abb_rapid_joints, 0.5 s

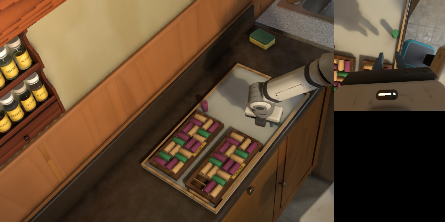R joints -16 3 131 -29 45 103, 432 24 999, 15 -32 -94, -92 -39 -2, 33. Torso joints 475. Base. Camera -170 787 2174, 56 -36 -74, -66 -74 -14
MoveAbsJ [-15.6,3.5,131.3,-29.1,45.4,103.3], vmax, fine, tool0;
g_MoveTo 32.7;
Set_torso [474.8];
Set_base [0.0,0.0,0.0];

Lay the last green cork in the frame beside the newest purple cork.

MoveAbsJ [-14.8,4.1,139.1,-58.9,43.7,123.3], vmax, fine, tool0;
Set_base [0.1,0.0,0.0];
